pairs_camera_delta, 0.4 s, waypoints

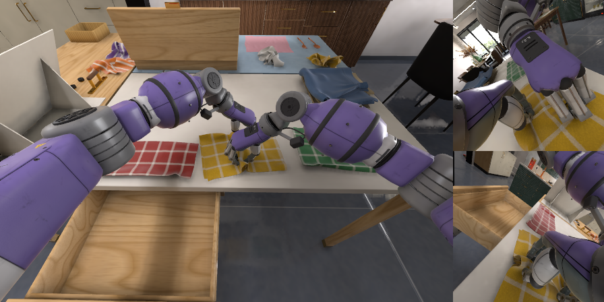R 50 32 545, -2 64 76, -100 -1 -1, 13, tips 16 38 120, 21 63 123, 4 69 124, -13 68 122. L 55 -43 601, 3 64 76, -100 2 2, 0, tips 15 -48 121, 21 -55 125, 4 -52 123, -13 -50 122. Base. Head 0 50. Camera 1252, 0 -64 -77

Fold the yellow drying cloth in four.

R: position x=+4 y=+1 z=+0 rotation rx=-0.1 ry=+0.0 rz=+0.0 grip=-8 thumb thumb_x=+0 thumb_y=+3 thumb_z=+0 index index_x=+0 index_y=-5 index_z=+0 middle middle_x=+0 middle_y=-5 middle_z=+0 ring ring_x=+0 ring_y=-6 ring_z=+0 | L: position x=+2 y=-1 z=+0 thumb thumb_x=+2 thumb_y=-8 thumb_z=-3 index index_x=-1 index_y=+10 index_z=-4 middle middle_x=+0 middle_y=+1 middle_z=-1 ring ring_x=+0 ring_y=+0 ring_z=+0 | head pan=+0.1 tilt=-0.2
